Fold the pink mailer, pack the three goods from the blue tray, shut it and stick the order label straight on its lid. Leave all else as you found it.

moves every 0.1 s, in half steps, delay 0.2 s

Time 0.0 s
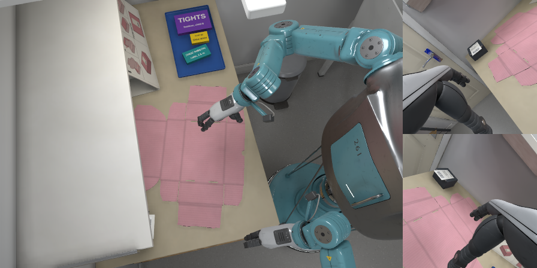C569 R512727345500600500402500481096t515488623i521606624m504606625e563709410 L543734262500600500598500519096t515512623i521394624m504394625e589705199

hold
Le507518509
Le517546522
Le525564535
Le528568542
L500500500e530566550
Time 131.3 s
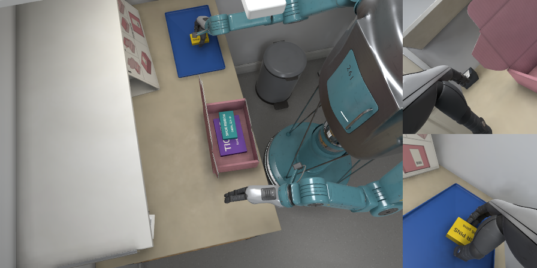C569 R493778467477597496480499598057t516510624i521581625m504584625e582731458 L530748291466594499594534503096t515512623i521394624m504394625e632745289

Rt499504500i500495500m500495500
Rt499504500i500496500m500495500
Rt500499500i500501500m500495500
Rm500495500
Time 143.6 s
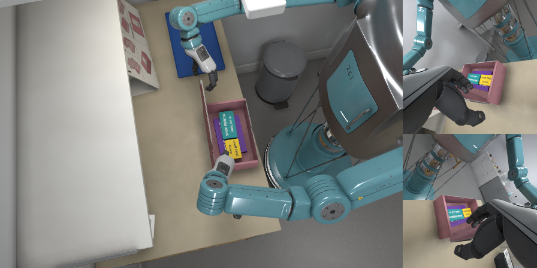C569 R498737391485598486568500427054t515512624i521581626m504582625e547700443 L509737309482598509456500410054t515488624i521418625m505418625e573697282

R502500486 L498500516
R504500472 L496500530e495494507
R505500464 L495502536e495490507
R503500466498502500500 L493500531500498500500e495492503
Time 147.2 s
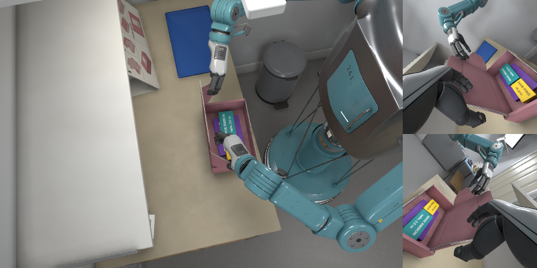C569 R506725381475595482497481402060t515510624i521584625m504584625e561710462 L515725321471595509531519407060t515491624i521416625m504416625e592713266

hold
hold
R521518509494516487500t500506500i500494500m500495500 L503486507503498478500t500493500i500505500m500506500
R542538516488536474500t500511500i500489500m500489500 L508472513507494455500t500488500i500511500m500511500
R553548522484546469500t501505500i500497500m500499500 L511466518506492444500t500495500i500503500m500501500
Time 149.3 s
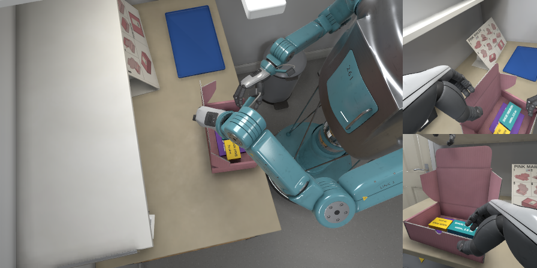C569 R539761375493571430401485495036t515521624i521572625m504572625e624742455 L507703339517593532596491475036t515479624i521428626m504427626e572691278

R498500500500500500500 L480502511512458530500
R500498500 L489500506507474521500
L497500504503490509500
hold
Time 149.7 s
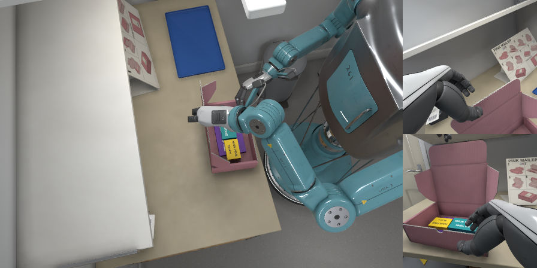C569 R540762374491569429401487500036t515521624i521572625m504572625e627742452 L501703342484591538599514508036t515479624i521428626m504427626e575698277

hold
hold
R498512488t500506500i500495500m500495500 L500516498t500495500i500506500m500506500
R496522475 L500532498
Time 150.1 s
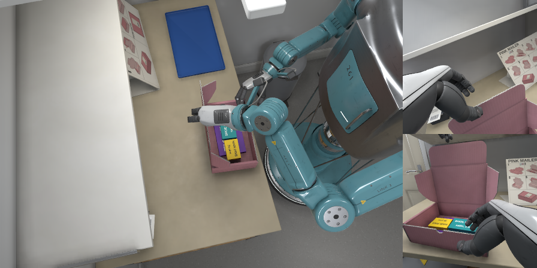C569 R540762374491569429401487500036t515521624i521572625m504572625e627742452 L500703342479590538598517513036t515479624i521428626m504427626e576700277

R497526469m500495500 L500540498
R496526471m500499500 L500540500t500499500
R498528471t500507498i500496499m500498499 L500540502t500494499i500505499m500502499
R498526473t500501500i500499500m500499500 L500538500t500497500i500503500m500503500
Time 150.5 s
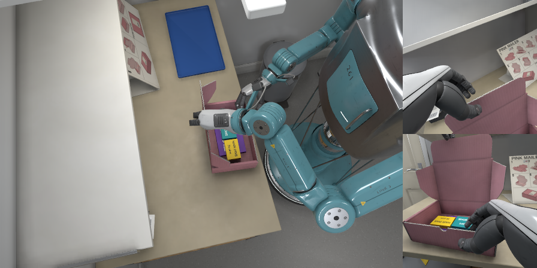C569 R540766370491569428401487499026t515527624i521568625m504567625e626743448 L500709342479590538598517513026t515474624i521434626m504433626e577703277

R498516484t500505499i500496499m500497499 L500524500t500496500i500505500m500505500
R499506494t500501501i500497501m500496501 Lt500498500i500504500m500505500
Rm500496500 Lt500497500i500505500m500505500
Rt500502501i500497501m500496501 L500500500t500497500i500505500m500505500
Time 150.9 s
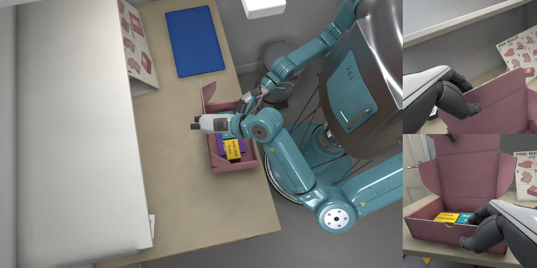C569 R539770365491569429401487499020t515530624i521565625m504566625e626745443 L500715342479590538598517513018t515470624i521438625m504437626e580707277

Rt500503500i500494500m500495500 Lt500497500i500505500m500505500
Rt500504500i500494500m500495500 Lt500497500i500505500m500505500
Rt500505500i500493500m500494500 Lt499496500i500505500m500505500
Ri500494500m500494500 Li500505500m500505500
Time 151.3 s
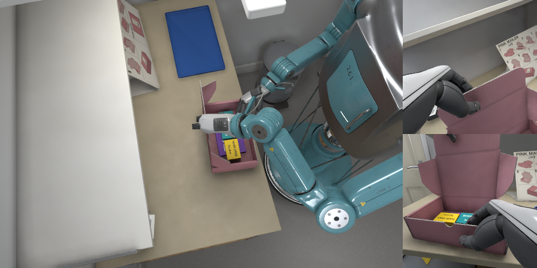C569 R539770365491569429401487499012t515533624i521560626m504560626e626745443 L500715342479590538598517513009t516467624i521444625m504443625e580707277

Rt500504500i500493500m500494500 Lt500496501m500505500
Rt500505500m500494500 Lt500496501
Ri500498499m500499499 Lt500498499i500503499m500501499
Rt500504498i500495498m500498498 Lt501492496i499507497m500502498
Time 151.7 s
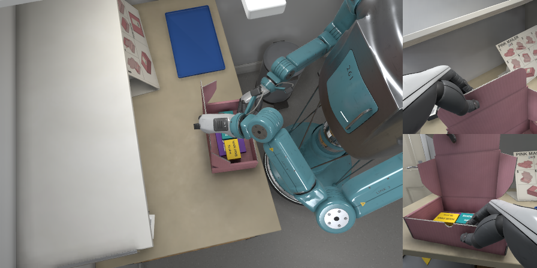C569 R539770365491569429401487500001t516537625i521554626m504554626e626745443 L500715342479590538598517513001t515464625i521448626m504448626e580707277

Rt500509496i499491496m501496497 Lt501487494i499511495m500504497
Rt501514494i499488495m501494497 Lt502485494
Rt501515494i499488495m501494497
L506500501500500502500t501486495i499510496
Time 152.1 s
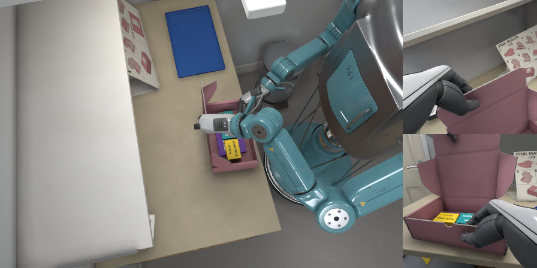C569 R539771365491569429401487499000t515538624i521552626m504553625e626745443 L500716342479590538598517513000t515463624i521449625m504450624e580707277

Rm500495498 L534502505498500512500
L566506508496500524500
L582510508497502536500
L579516510496502544500e568554468
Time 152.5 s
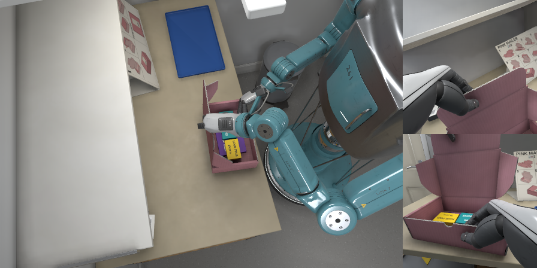C569 R539771365492569429401487499000t516539624i523551625m504552625e626745443 L505716343474589537597523513000t515462624i521449625m504449624e581708276

L569522510493500549500e574558477
L555524508492500553500e581560486
L534522505493500558500e581558496
L512522502493500558500e572552505
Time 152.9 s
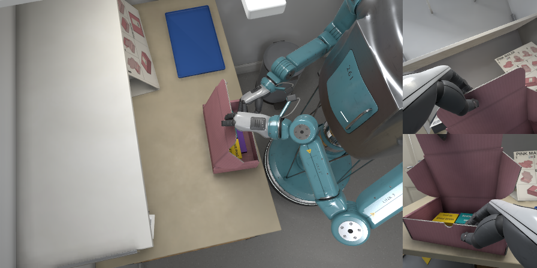C569 R539771365492569429401487499000t516539624i523551625m504552625e626745443 L519718344446577534584553511000t515462623i521449625m504449624e595719270

L490524501492500555500
Rt502515495 L476528498492500553500
L464534497493500547500e537538536
L458542496492500543500t500489497i499513495e517528537
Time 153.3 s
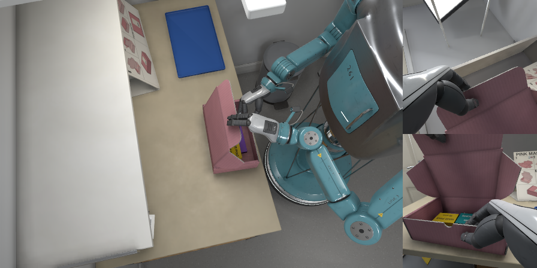C569 R539770365491569429401487500000t516539624i523551625m504552625e626745443 L519719344420551531555583508000t516461623i521447626m504449624e609730270

L454546495492500537500e493514533
L452548497493500531500t499493498i499516494m501508497
L452544497496500528500
L454542497496502524500
